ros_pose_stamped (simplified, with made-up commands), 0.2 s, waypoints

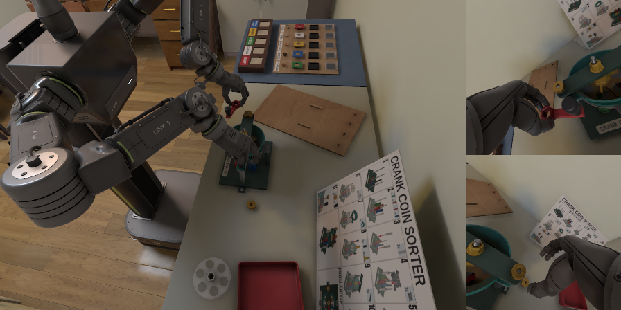R 523 -160 1010, 0 1 -100, 99 -13 0, 52, tips 12 7 104, 20 72 105, 6 71 105, -8 34 55, -18 33 50. L 465 66 992, 0 0 -100, -97 -23 0, 21, tips 13 -22 104, 20 -56 105, 5 -56 105, -8 -35 47, -18 -35 43. Base. Camera 629 -543 1556, -19 57 -80, 98 19 -10
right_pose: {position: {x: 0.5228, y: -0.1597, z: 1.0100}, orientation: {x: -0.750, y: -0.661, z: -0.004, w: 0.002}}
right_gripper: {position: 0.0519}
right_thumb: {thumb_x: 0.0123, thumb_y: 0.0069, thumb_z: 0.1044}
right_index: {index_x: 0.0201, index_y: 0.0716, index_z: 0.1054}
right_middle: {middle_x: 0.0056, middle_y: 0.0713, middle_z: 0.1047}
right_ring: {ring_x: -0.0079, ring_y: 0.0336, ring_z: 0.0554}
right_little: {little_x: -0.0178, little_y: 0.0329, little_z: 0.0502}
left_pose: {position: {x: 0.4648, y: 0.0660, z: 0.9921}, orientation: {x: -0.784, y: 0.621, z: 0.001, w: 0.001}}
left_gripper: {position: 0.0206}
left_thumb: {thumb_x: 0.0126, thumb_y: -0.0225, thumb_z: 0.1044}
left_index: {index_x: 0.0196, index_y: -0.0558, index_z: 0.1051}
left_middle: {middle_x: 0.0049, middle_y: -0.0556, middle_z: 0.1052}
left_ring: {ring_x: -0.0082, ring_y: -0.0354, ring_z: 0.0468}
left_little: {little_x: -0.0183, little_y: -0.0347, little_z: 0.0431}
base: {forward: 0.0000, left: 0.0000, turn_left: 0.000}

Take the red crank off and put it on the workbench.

right_pose: {position: {x: 0.5129, y: -0.1404, z: 1.0141}, orientation: {x: -0.802, y: -0.597, z: 0.000, w: 0.003}}
right_gripper: {position: 0.0526}
right_thumb: {thumb_x: 0.0124, thumb_y: 0.0062, thumb_z: 0.1043}
right_index: {index_x: 0.0201, index_y: 0.0718, index_z: 0.1054}
right_middle: {middle_x: 0.0055, middle_y: 0.0714, middle_z: 0.1047}
right_little: {little_x: -0.0177, little_y: 0.0329, little_z: 0.0503}
left_pose: {position: {x: 0.4535, y: 0.0942, z: 0.9326}, orientation: {x: -0.788, y: 0.615, z: 0.003, w: 0.001}}
left_gripper: {position: 0.0060}
left_thumb: {thumb_x: 0.0137, thumb_y: -0.0383, thumb_z: 0.1001}
left_index: {index_x: 0.0187, index_y: -0.0481, index_z: 0.1031}
left_middle: {middle_x: 0.0054, middle_y: -0.0478, middle_z: 0.1028}
left_ring: {ring_x: -0.0083, ring_y: -0.0347, ring_z: 0.0473}
left_little: {little_x: -0.0178, little_y: -0.0339, little_z: 0.0438}
base: {forward: -0.0002, left: 0.0003, turn_left: 0.000}
